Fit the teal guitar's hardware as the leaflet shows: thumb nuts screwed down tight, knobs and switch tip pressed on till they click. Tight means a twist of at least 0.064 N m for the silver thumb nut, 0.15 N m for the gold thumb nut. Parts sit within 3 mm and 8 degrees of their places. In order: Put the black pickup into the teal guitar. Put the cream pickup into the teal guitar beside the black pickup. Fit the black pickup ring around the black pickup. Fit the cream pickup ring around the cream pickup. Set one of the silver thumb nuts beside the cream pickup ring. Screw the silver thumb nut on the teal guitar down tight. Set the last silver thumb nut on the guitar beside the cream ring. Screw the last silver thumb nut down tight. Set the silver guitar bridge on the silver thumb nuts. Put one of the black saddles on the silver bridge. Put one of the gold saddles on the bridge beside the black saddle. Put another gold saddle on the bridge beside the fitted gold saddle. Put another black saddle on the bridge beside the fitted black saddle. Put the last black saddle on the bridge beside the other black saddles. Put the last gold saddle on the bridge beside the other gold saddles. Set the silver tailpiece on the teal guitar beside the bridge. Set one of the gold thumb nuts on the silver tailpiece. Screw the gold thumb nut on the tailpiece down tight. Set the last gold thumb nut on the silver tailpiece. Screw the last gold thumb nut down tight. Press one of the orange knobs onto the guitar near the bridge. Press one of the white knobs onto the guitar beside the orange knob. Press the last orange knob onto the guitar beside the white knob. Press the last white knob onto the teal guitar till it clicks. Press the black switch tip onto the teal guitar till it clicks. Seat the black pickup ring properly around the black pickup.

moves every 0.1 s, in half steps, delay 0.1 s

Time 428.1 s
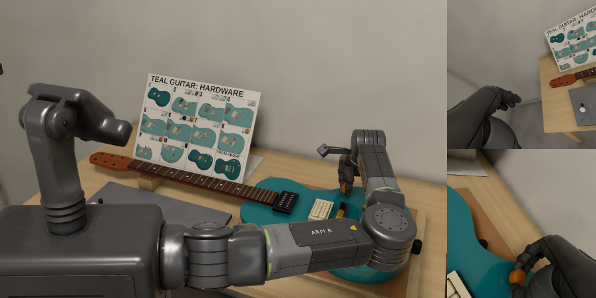C531 R583688508503600497503502600017t515531624i523563625m506563625r490543556l478542551e573645408 L369592478501600501500501400096t515512623i521394624m504394625r487393622l472396602e320601430

R497498499
R496498497
hold
hold
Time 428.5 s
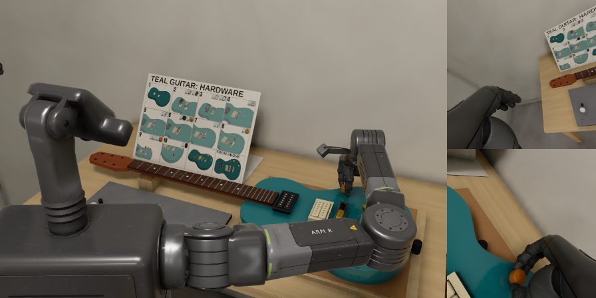C531 R583688508503600498503502600017t515531624i523563625m506563625r490543556l478542551e573645408 L370592478501600501500501400096t515512623i521394624m504394625r487393622l472396602e320601430

R496492497
R496486497
R499484498
R499486498
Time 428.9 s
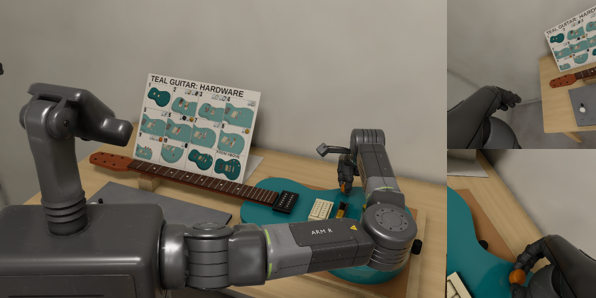C531 R583687508503600497503502600017t515531624i523563625m506563625r490543556l478542551e573645408 L370592478501600501500501400096t515512623i521394624m504394625r487393622l472396602e320601430

hold
hold
hold
R500500500503502496500
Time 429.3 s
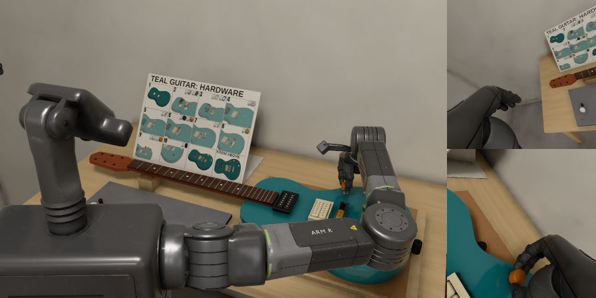C531 R583686508503600497503502600017t515531624i523563625m506563625r490543556l478542551e573645408 L370592478501600501500501400096t515512623i521394624m504394625r487393622l472396602e320601430

R500504500507502492500
R499506498
R499506498
R500506500
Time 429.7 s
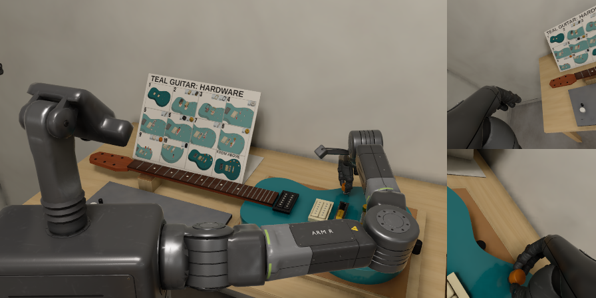C531 R583687508507600501504499600017t515531624i523563625m506563625r490543556l478542551e573644407 L370592478501600501500501400096t515512623i521394624m504394625r487393622l472396602e320601430

R499508498
R497504499
hold
hold
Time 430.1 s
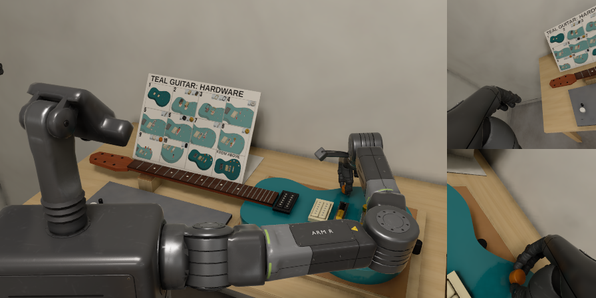C531 R583689508507600500504499600017t515531624i523563625m506563625r490543556l478542551e573645406 L370592478501600501500501400096t515512623i521394624m504394625r487393622l472396602e320601430

hold
R499502498t502515495i499493498
R499506498m499491497
R499508498
R497506499
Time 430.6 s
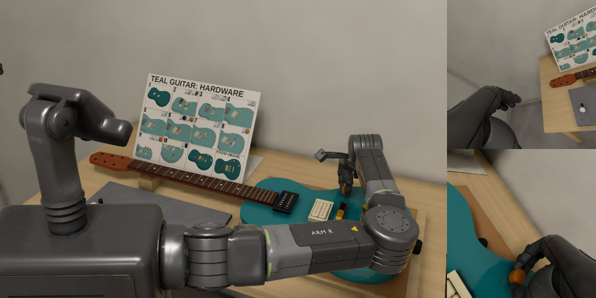C531 R583690508507600500504499600017t516531624i524563625m506563625r490543556l478542551e573645406 L370592478501600501500501400096t515512623i521394624m504394625r487393622l472396602e320601430

R497504499
hold
R497496499
R497492499
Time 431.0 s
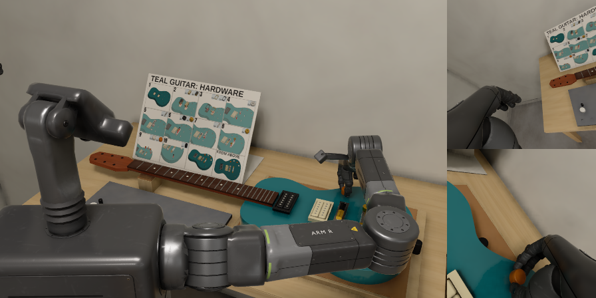C531 R583690508507600501504499600016t516531624i524563625m505562625r490543556l478542551e573645406 L369592478501600501500501400096t515512623i521394624m504394625r487393622l472396602e320601430

R497490499
hold
Rt500515495m500493497
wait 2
Rt500508498i500496499m500496499
Rt501500500i500499500m500499500
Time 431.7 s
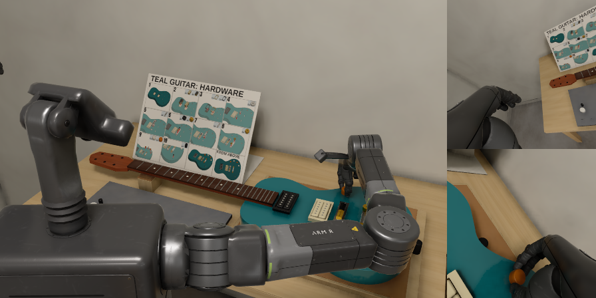C531 R583690508507600500504499600017t515531624i524563625m505562625r490543556l478542551e573645406 L370592478501600501500501400096t515512623i521394624m504394625r487393622l472396602e320601430

Rt500499500i500501500m500501500
R499494498t500499500i500502500m500502500
Rt500499500i500502500
Rt500498500i500503500m500503500
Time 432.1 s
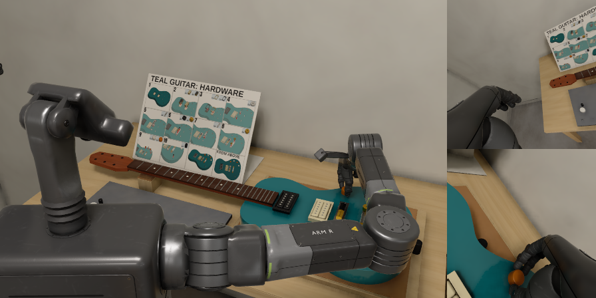C531 R583689508507600501504499600021t515528624i524565625m505564626r490543556l478542551e573645406 L369592478501600501500501400096t515512623i521394624m504394625r487393622l472396602e320601430

Rt500494500i500506500m500507500r500498503l500498503
Rr500499503l500499503
Rr500498507l501498506
R497498499m501502499r500500504l501499503
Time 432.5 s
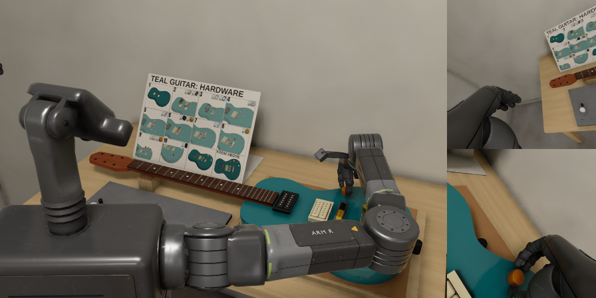C531 R583689508507600501504499600033t515523624i524571626m506571626r490542559l478541553e573645406 L370592478501600501500501400096t515512623i521394624m504394625r487393622l472396602e320601430

Rr500500502
Rr500500502l500500502
R497494499
R497490499
R497486499r500500502l500500502
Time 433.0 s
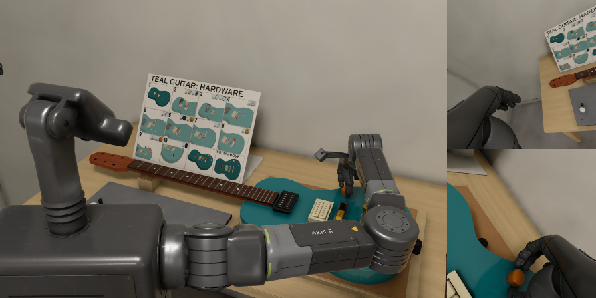C531 R583690508507600500504499600034t515522624i524571626m506572625r490541563l478540557e573645406 L370592478501600501500501400096t515512623i521394624m504394625r487393622l472396602e320601430

R499480498i500501500
R499476498
R499472498r500499501
R497476499
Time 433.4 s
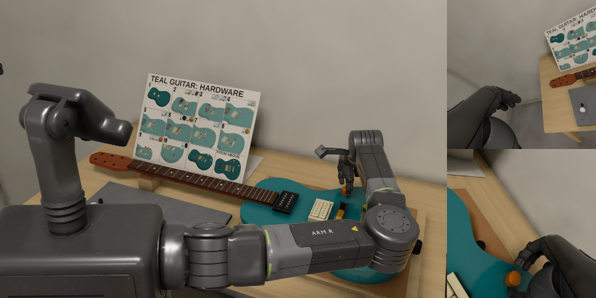C531 R583686508507600501504499600035t515522624i524572626m506572625r490541565l478540559e573644407 L370592478501600501500501400096t515512623i521394624m504394625r487393622l472396602e320601430

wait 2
Rl501499500
hold
R496494497
R483486493
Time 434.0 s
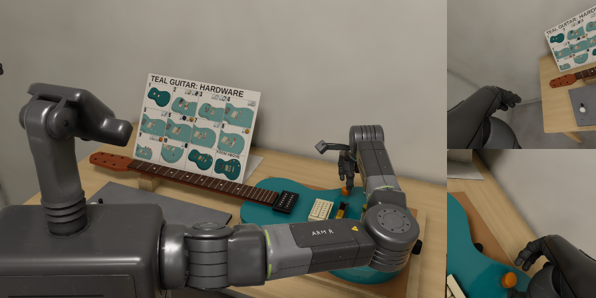C531 R583684508507600501504499600035t515522624i524572626m506572625r490540566l479539559e573644407 L370592478501600501500501400096t515512623i521394624m504394625r487393622l472396602e320601430

R464476486500498500500t500499501
R438478477500488500500
R415486468500478500500t500499500
R400494460499468503500
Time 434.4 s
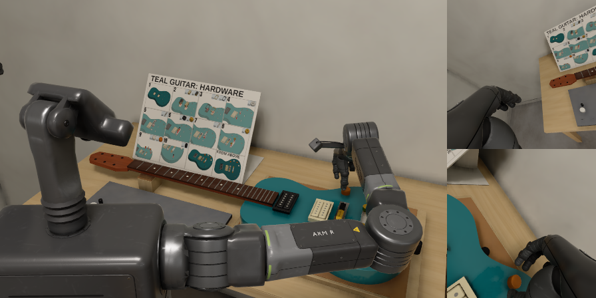C531 R579681506507600501503499600036t515521625i524572626m506572625r490540566l479539559e573643404 L370592478501600501500501400096t515512623i521394624m504394625r487393622l472396602e320601430

R395498458499464503500
R393498459497462504500
R393498459497462504500
R393498459497462504500
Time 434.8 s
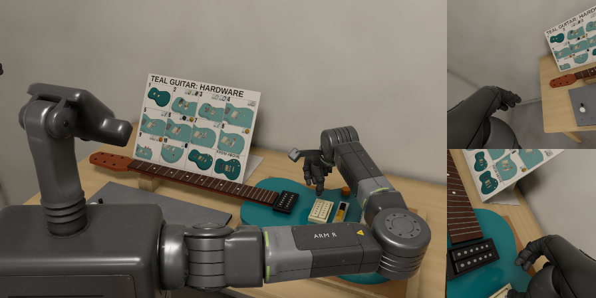C531 R556680498506600502478500597036t515521624i524572626m506572625r490540566l479539559e574640398 L369592478501600501500501400096t515512623i521394624m504394625r487393622l472396602e320601430

R392500457498460501500
R392498457498460501500
R393498459497462504500
R393498459497462504500
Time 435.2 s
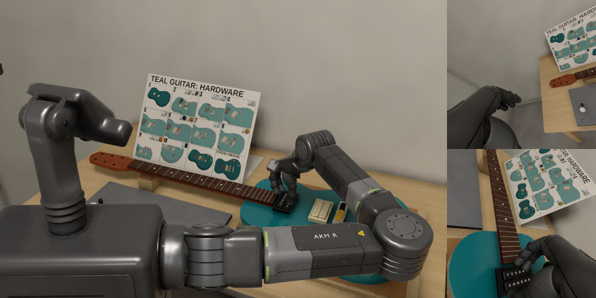C531 R535680489505600502452501588036t515521624i524572626m506572625r490540566l479539559e574639397 L369592478501600501500501400096t515512623i521394624m504394625r487393622l472396602e320601430

R393500459497462504500
R396498460499462503500
R393498459497462504500
R393498459496462502500e491522554
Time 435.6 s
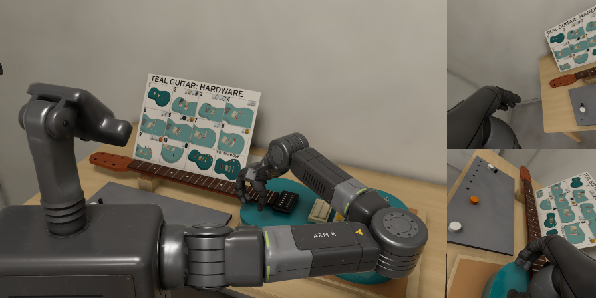C531 R513680481503600502431501572036t515521624i524572626m506572625r490540566l479539559e574642401 L369592478501600501500501400096t515512623i521394624m504394625r487393622l472396602e320601430

R394500461496462502500
R396502460499462503500
R400512460499464503500
R414530466499476503500
